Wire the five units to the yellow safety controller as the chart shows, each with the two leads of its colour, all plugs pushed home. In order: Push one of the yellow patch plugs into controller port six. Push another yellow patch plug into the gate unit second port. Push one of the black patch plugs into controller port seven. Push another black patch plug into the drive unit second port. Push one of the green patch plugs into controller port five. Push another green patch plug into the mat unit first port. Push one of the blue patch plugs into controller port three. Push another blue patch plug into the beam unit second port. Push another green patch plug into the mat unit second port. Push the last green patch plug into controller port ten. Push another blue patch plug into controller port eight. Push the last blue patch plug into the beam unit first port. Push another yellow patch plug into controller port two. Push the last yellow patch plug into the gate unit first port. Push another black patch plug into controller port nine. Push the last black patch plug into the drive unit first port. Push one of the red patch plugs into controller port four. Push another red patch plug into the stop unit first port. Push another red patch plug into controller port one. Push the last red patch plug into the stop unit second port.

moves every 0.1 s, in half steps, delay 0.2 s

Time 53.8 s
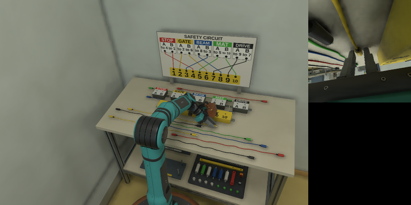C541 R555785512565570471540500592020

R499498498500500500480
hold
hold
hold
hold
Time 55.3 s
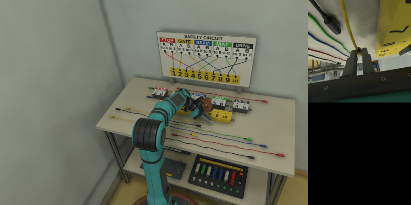C541 R548776515565570472540500592013

R493396505505506507500
R494398511509510516500
R490410522516520532500
R483424536526530547500
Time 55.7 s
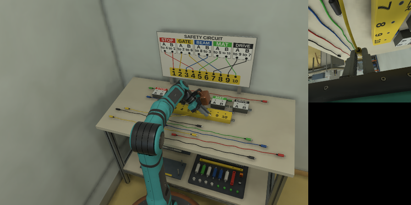C541 R546762516564571472540500592013

R478448546536538560500
R475468554545542567500
R473484556550544568500
R472490558555546566500
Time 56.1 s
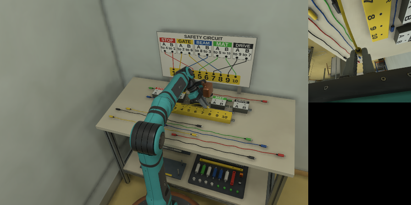C541 R544750521544586474552499585013

R471494558562548563500
R472496559566548559500
R472498559571548556500
R473500559573548553500
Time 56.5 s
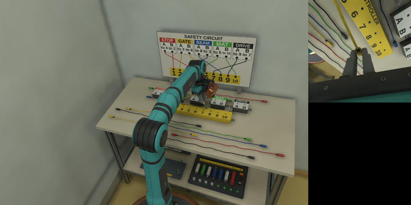C541 R540748529512599490569500573013

R473512555576548546500
R475526551576546541500
R481548540570542532500
R488564528557536524500
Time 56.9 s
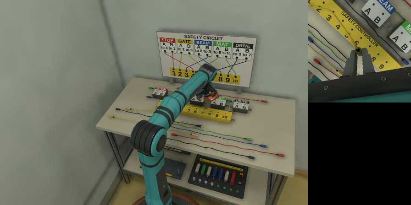C541 R535748539482593531586500551013

R496574514539526515500
R499572504524516509500
R501556498
R499536497
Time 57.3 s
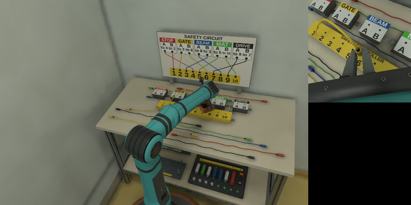C541 R533757545478574563594500533013

R497518497
hold
hold
hold
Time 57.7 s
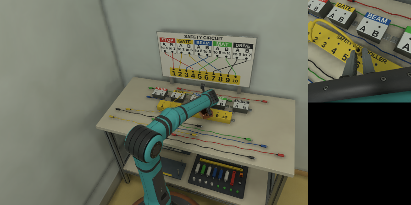C541 R533764545479571568596500530013

hold
hold
R500514500504500499500
R499530502508500500500
R499540502
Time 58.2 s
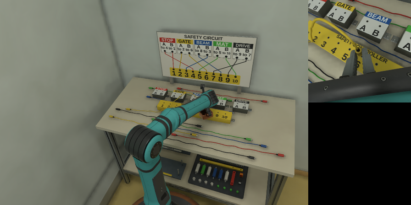C541 R533764545479571568596500530013

R500536500506500502500
R498528499
R499522497
R498518499
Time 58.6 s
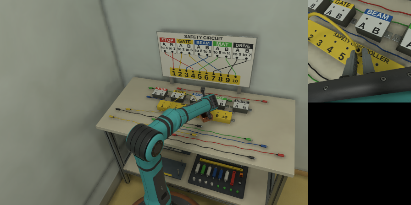C541 R533770545479568570596500530013

R498512499
R499508497
R500506500
hold
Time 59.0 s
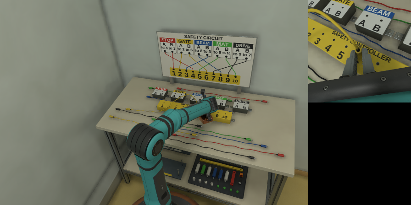C541 R533773545478568570595500530013

hold
R500510500
R500518500
R500524500
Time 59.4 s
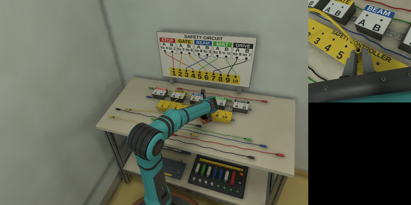C541 R533773545478567570595500530013

R500524500
R500522500
hold
hold
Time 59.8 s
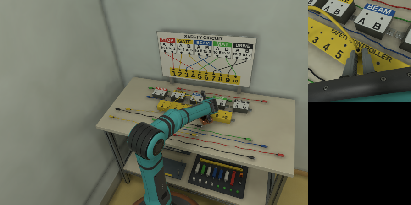C541 R533775545478567571595500530013

hold
R500506500
R500498500496502499510
R500496500496502499507
hold
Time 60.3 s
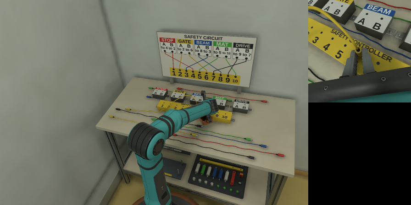C541 R533775545478567571595500530014

R500486494
R501486490
R505476476
R508464465
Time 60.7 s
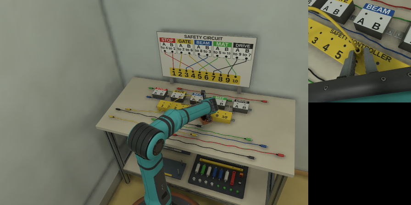C541 R533774545479568570596500529020

R513448452
R514436448
R512424453
R508416465500498500500
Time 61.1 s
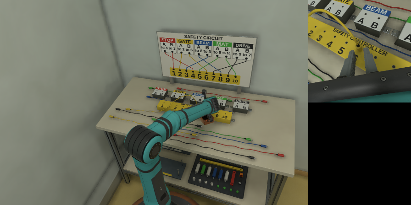C541 R535769540479568570596500529020

R501410482498494499500
R492412493494488498500
R476426503489474495500
R459442510484456492500
